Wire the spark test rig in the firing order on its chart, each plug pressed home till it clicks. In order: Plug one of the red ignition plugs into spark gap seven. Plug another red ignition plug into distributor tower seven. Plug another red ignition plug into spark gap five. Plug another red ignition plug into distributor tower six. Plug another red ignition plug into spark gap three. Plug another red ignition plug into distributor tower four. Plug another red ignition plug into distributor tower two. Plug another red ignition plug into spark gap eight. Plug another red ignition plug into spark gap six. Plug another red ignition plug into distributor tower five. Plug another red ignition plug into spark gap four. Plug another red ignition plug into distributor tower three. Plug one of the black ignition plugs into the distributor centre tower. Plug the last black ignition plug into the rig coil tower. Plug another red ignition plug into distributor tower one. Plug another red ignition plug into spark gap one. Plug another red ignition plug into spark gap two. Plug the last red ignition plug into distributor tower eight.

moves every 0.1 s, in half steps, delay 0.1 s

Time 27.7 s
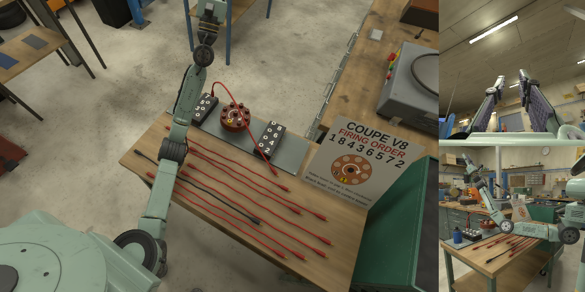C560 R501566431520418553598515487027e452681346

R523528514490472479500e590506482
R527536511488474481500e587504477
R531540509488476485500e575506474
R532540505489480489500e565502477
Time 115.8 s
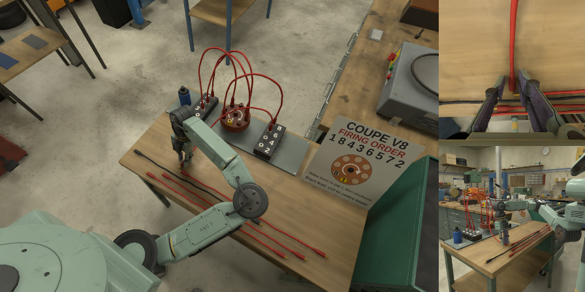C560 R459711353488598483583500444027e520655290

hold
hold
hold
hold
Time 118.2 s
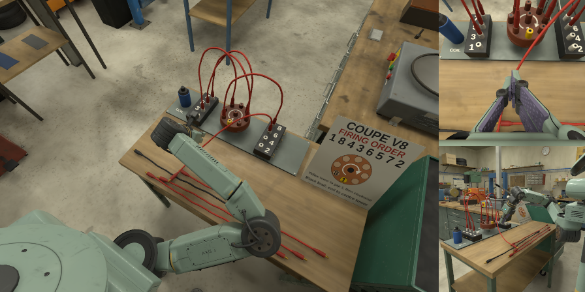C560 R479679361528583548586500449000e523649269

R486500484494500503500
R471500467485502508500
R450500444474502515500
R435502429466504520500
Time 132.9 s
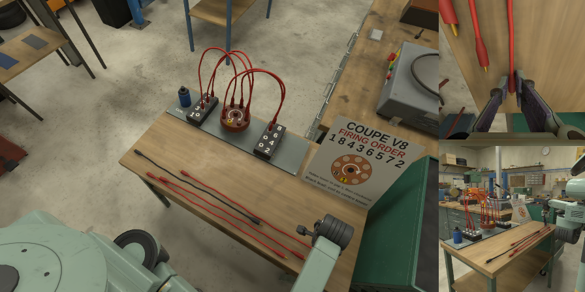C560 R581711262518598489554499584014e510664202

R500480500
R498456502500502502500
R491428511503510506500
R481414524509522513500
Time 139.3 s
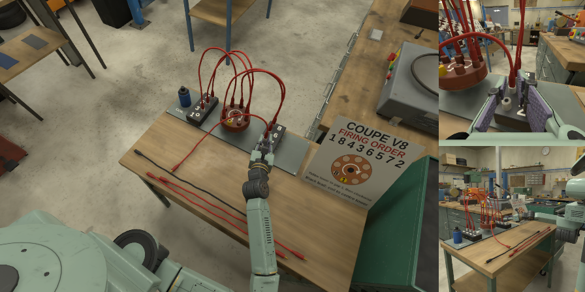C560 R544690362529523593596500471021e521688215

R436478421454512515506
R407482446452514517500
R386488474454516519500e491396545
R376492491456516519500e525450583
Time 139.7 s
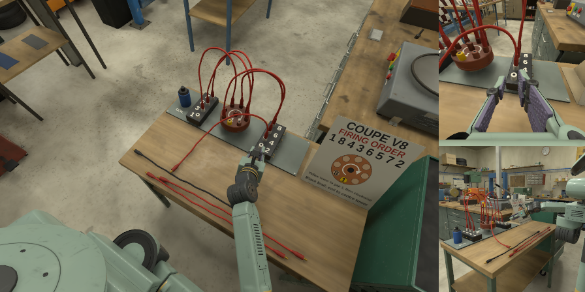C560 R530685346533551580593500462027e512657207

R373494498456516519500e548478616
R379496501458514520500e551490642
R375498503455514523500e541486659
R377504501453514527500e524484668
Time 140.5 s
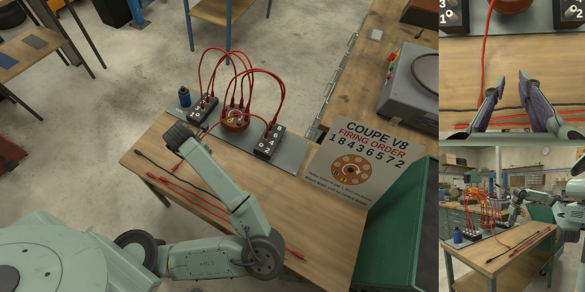C560 R479685346517596524582500443027e523645261

R393528503454510533500
R405544502458508532500
R425554502467506525500
R456552501482504516500
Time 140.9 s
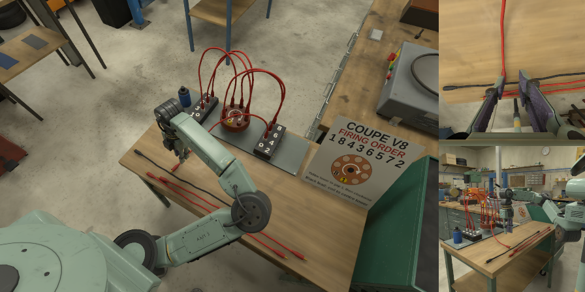C560 R457692347494600492578499438027e518644283

R484542500
R498526498
R500514500500500500500
hold
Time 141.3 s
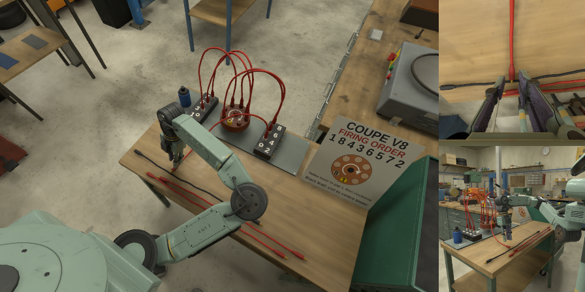C560 R451700347487598484577500436027e518649289

hold
hold
R500518500
R502536500
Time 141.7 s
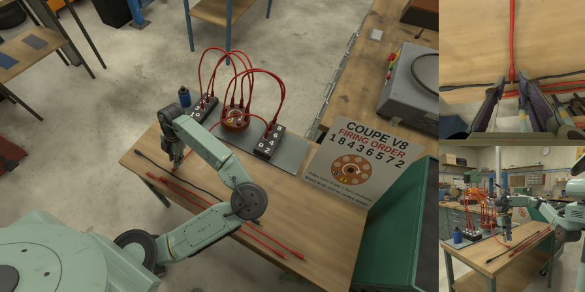C560 R451701347487598484577500436027e518649289

R502546502e510528505
R500542502502498500500
R498528500
R500516500500500500473
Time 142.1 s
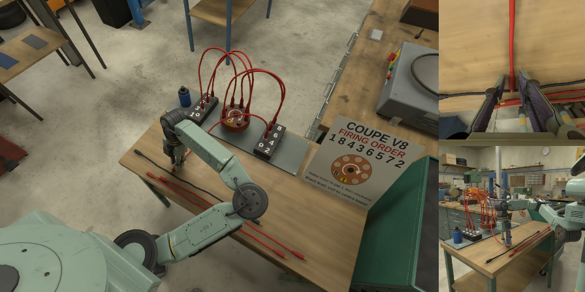C560 R451710348487598484577500437027e519654290

hold
hold
hold
hold
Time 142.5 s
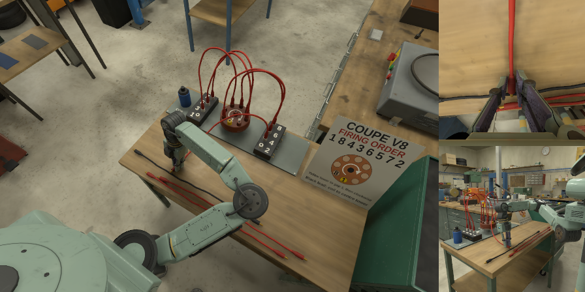C560 R451711347487598484577500437014e519655290

hold
hold
hold
hold
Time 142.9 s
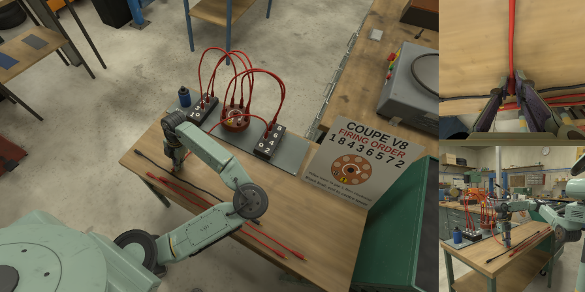C560 R451711347487598484577500437014e519655290

R490482501506500497500
R477458504511500493500
R461428506517500488500e476466520
R453406509524500480500e467462531
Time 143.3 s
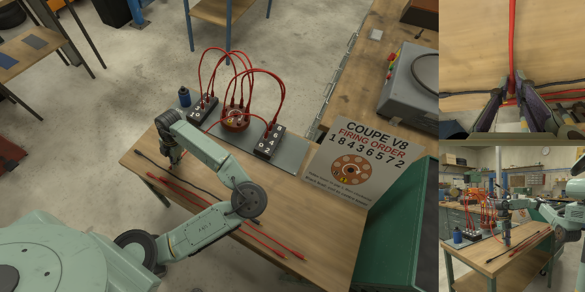C560 R448705348491599489577500437014e518651290

R462394518533502473500e460456534
R477394528540506468500e453440523
R504412541544512465500e460450516
R529436551544516461500e467456505
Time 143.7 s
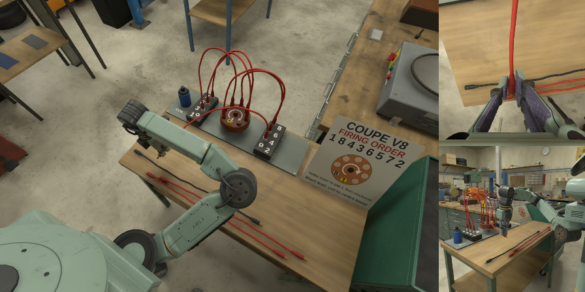C560 R441684353512598514576500435014e510641296

R548454557545516459500e475468503
R560464561543516456500e481478504
R569470568543518456500e482478502
R576472575541520456500e485492512
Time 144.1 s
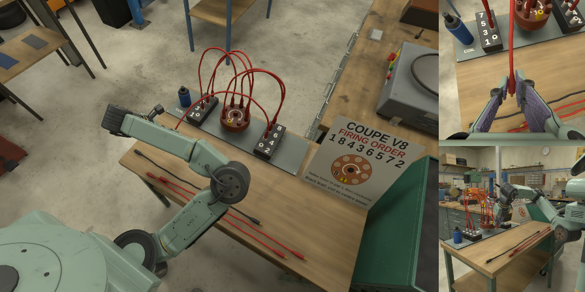C560 R452674365544581539567500426014e505635298

R584476579539518456500e486496515
R591480586535518455500e491512525
R593482588531518459500e491514525
R591488586526516465500e497524528
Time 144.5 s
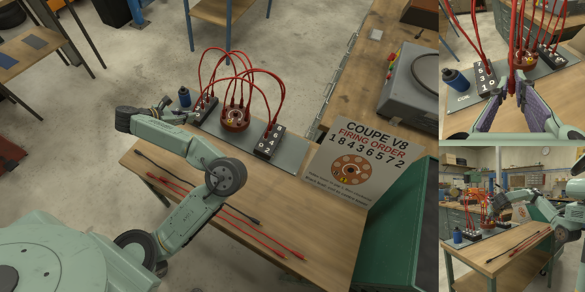C560 R471669382571551548556500417014e502634301

R590492580522514468500e501532528
R589502572517514472500e499528524
R582512559513514475500e498520520
R577520547510514481500
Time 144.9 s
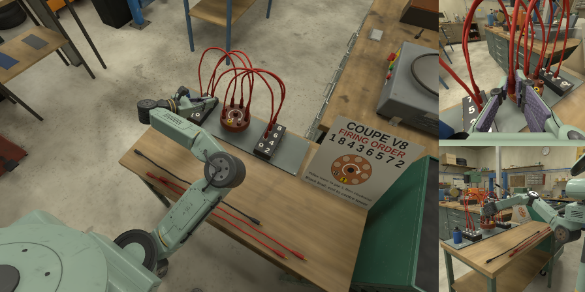C560 R489668398585528544546500411014e501639307

R559530530507510487500
R540532518503506490500
R523524509
R508512503
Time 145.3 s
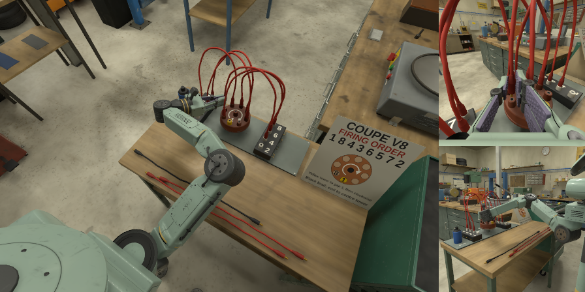C560 R501674404590518540540500408014e501644311

R502504500
hold
hold
hold
R500506500502500498500
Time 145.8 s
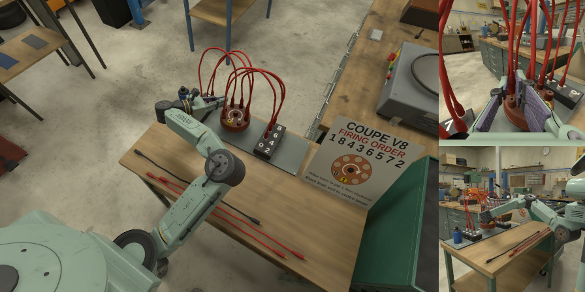C560 R501674404590518540540500408014e502644311

R500512500
R500514500502500498500
R500512500
R500514500
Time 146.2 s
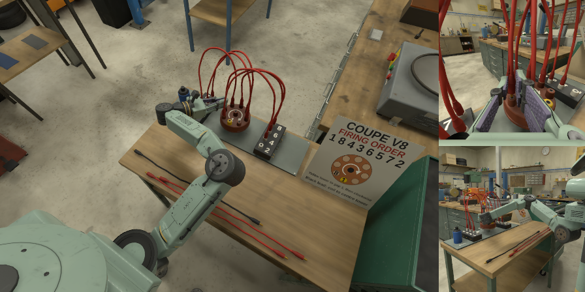C560 R501677404590516540540501408014e502645311

R500518500
R500520500
R500524500
R502524500
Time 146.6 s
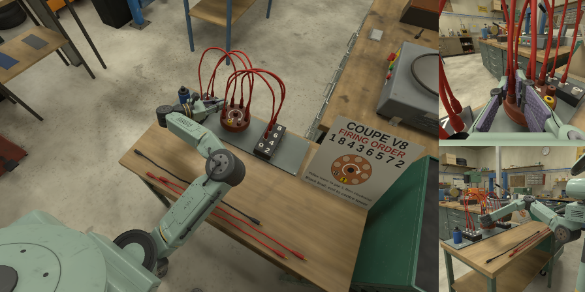C560 R501679404590515540540501408014e502647312

R502524502
R502518502
R502504502
R502500502
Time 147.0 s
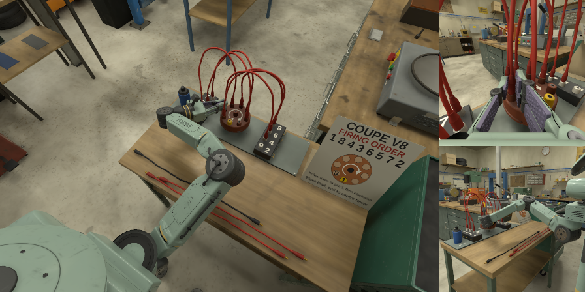C560 R501680404591515540540501408014e502648313

R502496500
R502494500
R500494500500500500500
hold
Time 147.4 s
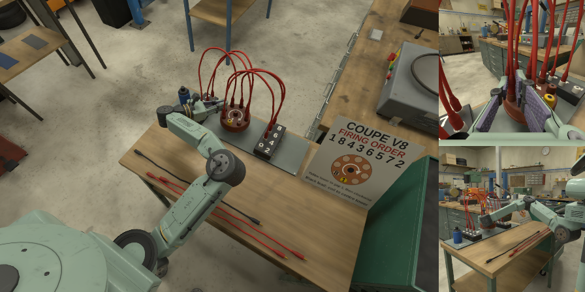C560 R501680404590517540540500408014e502647312

hold
R500494500502500498510
R500496500502500498507
R500496500
hold
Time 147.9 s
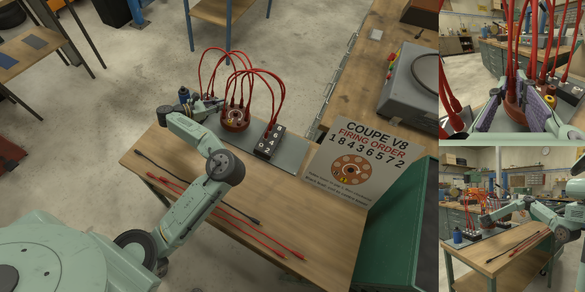C560 R501679404590516540540501408019e502647312

R490500495
R473496487
R454488479495496508500
R441482470490488519500
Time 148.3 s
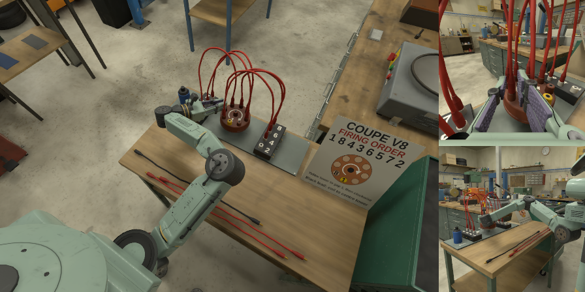C560 R499679403590516540540501408021e501647313

R444478458485478527500
R462484446481466530500
R487490434477458530506
R510496423477450526500e593528363
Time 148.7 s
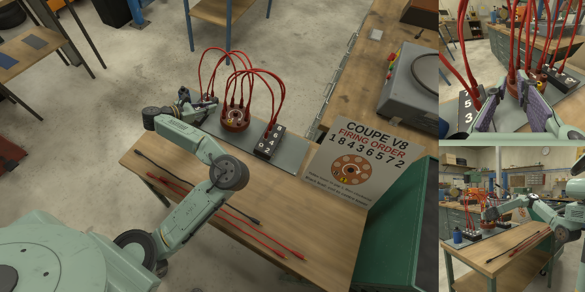C560 R487675394579535551554500416021e507643304

R527500418478448522500e597556345
R537502415478446520500e582572334
R539504416478446516500e560578337
R541504414477446512500e543586348
